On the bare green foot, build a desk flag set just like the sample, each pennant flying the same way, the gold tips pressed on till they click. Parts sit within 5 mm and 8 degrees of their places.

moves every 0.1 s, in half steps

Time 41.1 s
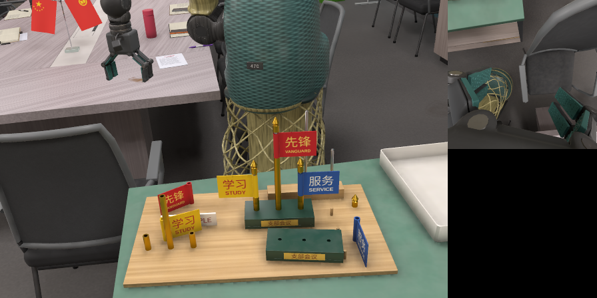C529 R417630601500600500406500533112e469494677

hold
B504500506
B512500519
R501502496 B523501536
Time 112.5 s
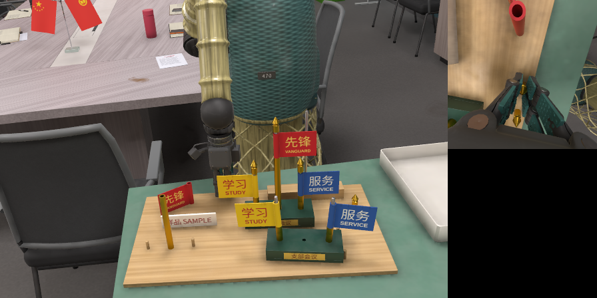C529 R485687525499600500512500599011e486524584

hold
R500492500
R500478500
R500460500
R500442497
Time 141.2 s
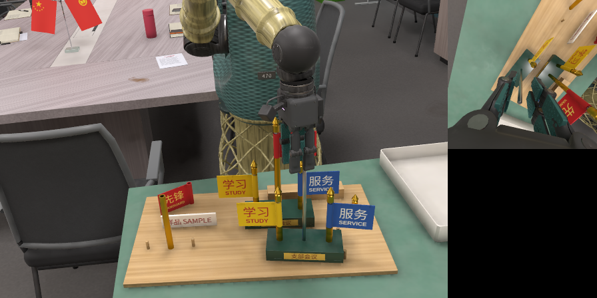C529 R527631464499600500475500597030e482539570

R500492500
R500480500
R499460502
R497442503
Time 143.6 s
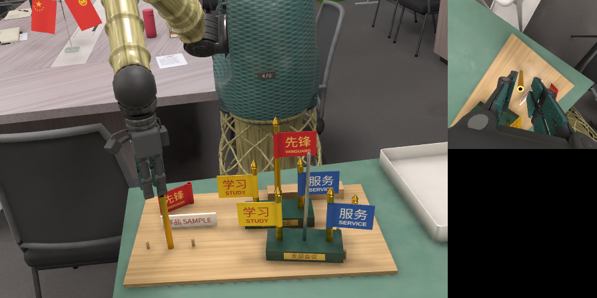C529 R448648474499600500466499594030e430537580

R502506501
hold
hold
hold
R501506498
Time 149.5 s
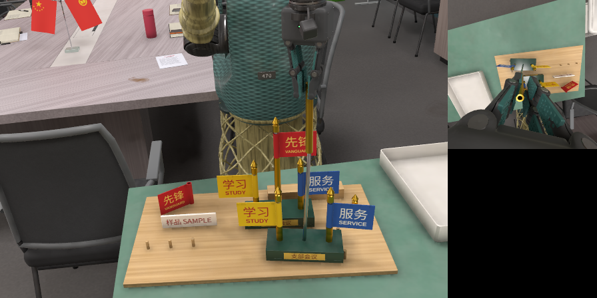C529 R532591460499600500409499542013e481539569

R500508500
R500508500
hold
hold
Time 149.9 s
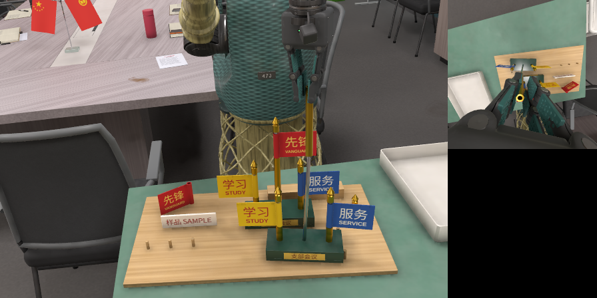C529 R532592460499600500409499542013e481540569

R500498503
hold
hold
R494510500
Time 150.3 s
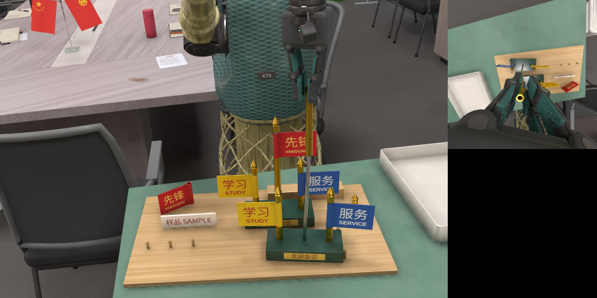C529 R531592460499600500409499542013e481540569

R490526502
R487548502
R489568504e476506494
R496588502e477512490
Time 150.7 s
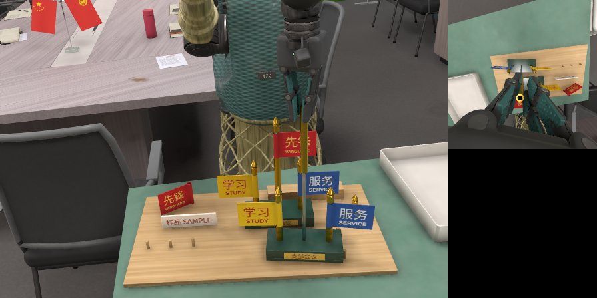C529 R529605461499600500409499542013e477540569

R498600499e483518485
R500604500e489522485
R502604501e492526482
R502602501e495526482
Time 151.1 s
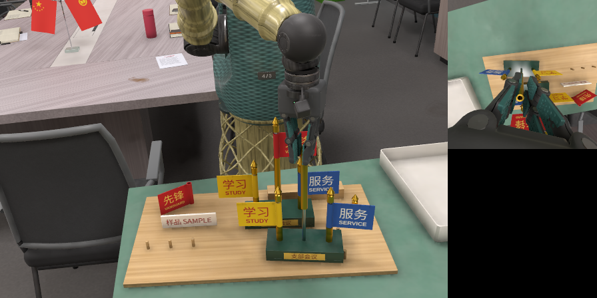C529 R529629461499600500409499542013e474545565

R500596500e497526482
R502580501e498526485
R502562501e498520487
R499542502e499514492
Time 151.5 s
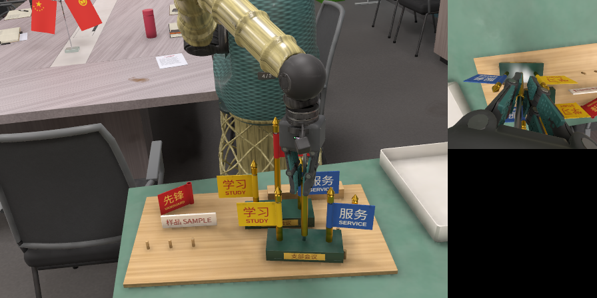C529 R529645461499600500409499542013e474550561

R499526502e500508494
R502512501e500506497
R502506501
hold
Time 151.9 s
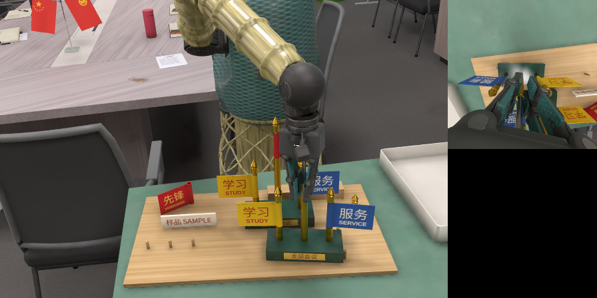C529 R529648461499600500409499542013e474552560

hold
R500502500500500500516
hold
hold
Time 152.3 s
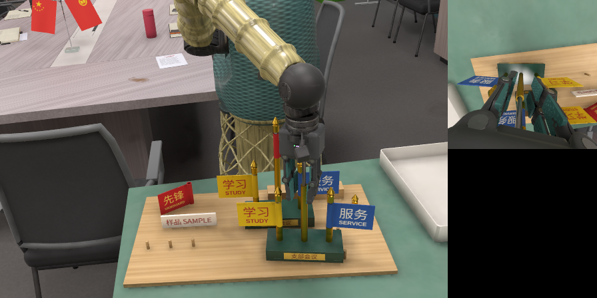C529 R529649461499600500409499542030e474552560

hold
R502492501
R502478501
R500454500
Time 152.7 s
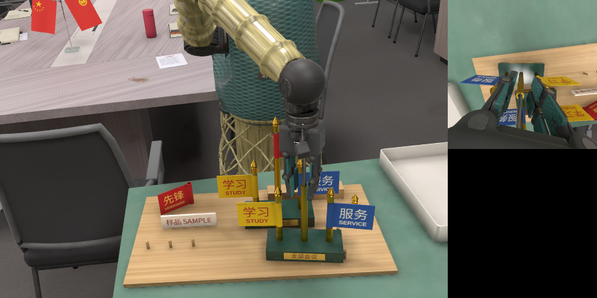C529 R529645461499600500409499542030e474551561

R500426500
R502408501
R502400501e500472518
R492410506e491472519
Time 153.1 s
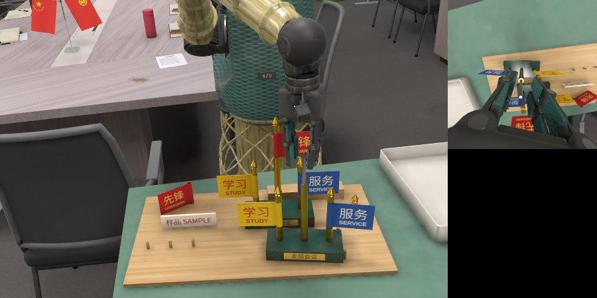C529 R529625461499600500409499542030e474545565

R480432514e483470522
R462462531e464462529
R444494549500504500500e443454538
R427516561500508500500e432452544
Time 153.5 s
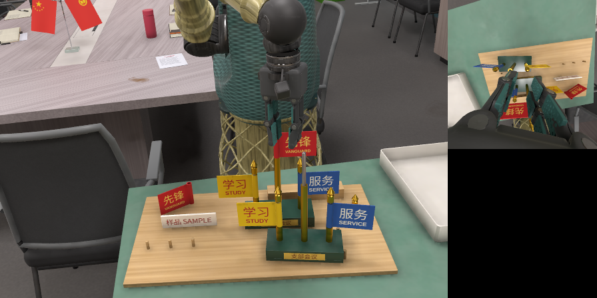C529 R519620469499600499410500544030e466536572

R422532564500512500500e432458544
R423540563503516500500e436464542
R426544563503520500500e443468540
R423548563502522501500e447470542
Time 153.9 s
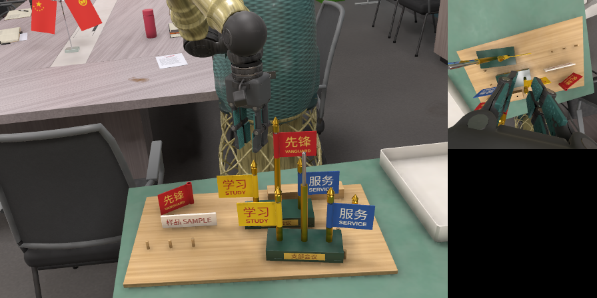C529 R502629483499600500416500555030e452527582

R423546563500524500500e452474540
R426544560500526500500e457476540
R425546561502526501500
R425546561503526500500
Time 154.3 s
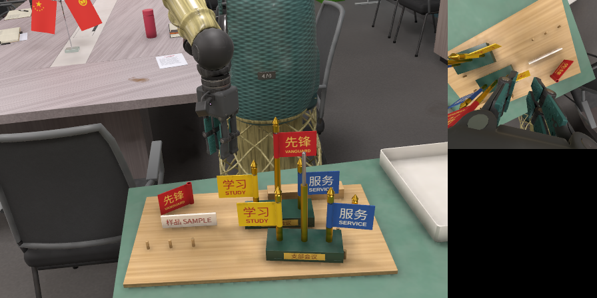C529 R485639497499600500429500570030e442522591

R423546560503526500500
R424548559502524501500e465488531
R426550557502522501500
R428558554502520501500
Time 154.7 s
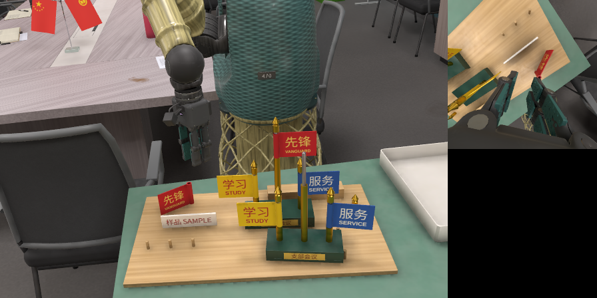C529 R468651510500600501443499582030e434519598

R435566549500516500500
R450570539500512500500e481510497
R468566525e489516482
R484552512502502501500e499516477
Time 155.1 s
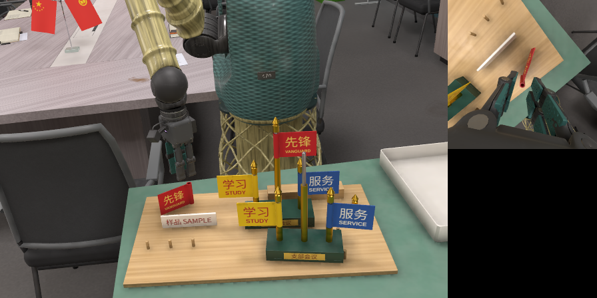C529 R459665518500600501449500586030e430521597

R495536506e505512483
R499522504e505508488
R500510500e502504494
R501504498e501502496
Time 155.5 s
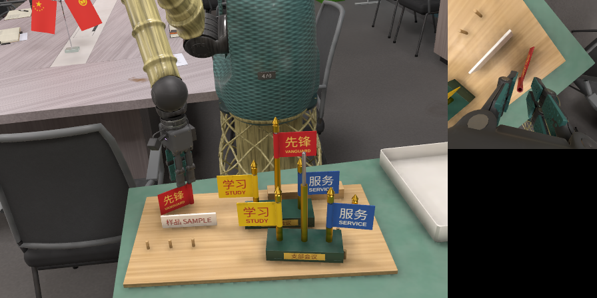C529 R458670518500600501449499586030e431523594

Re501500498
hold
hold
R500508500
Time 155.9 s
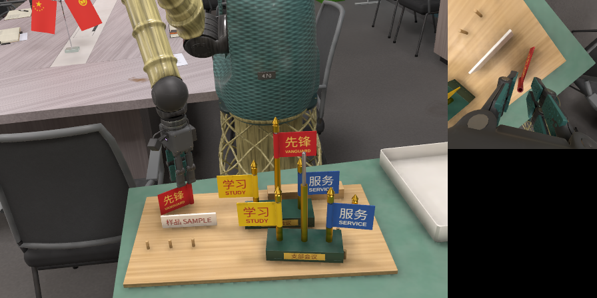C529 R458670518500600501449499586030e431523594

R502518501
R502526501
R500528500
R501526498
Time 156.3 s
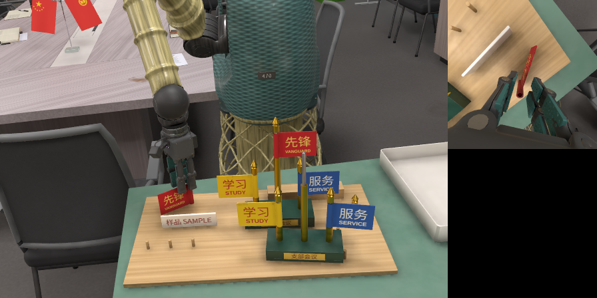C529 R458676518500600501449499586030e432525591

R500520500
R502512501
R502506501
Re496502499
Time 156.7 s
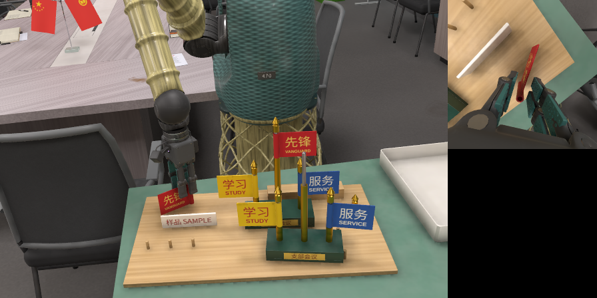C529 R459678518500600501449499586030e433527589

hold
hold
hold
R501500498500500500470
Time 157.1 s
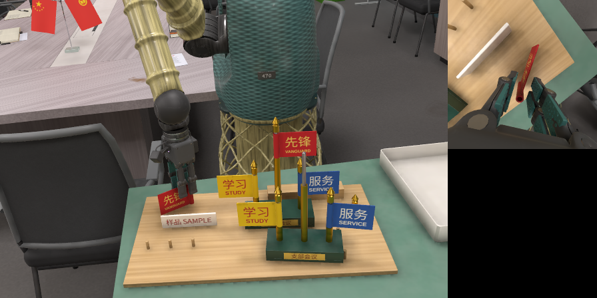C529 R458678518500600501449499586030e432527589

hold
hold
R502498501
R502496501
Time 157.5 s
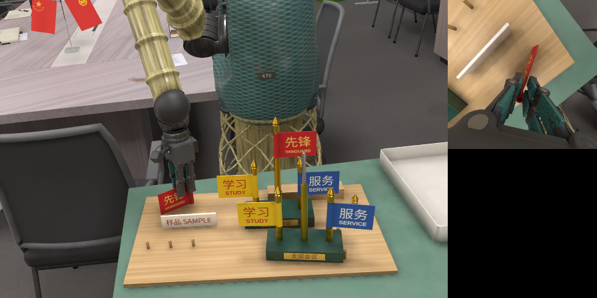C529 R459678518500600501449499586013e432527589

R500486500
R500474500
R502460501
R502450501500496500500e489480530
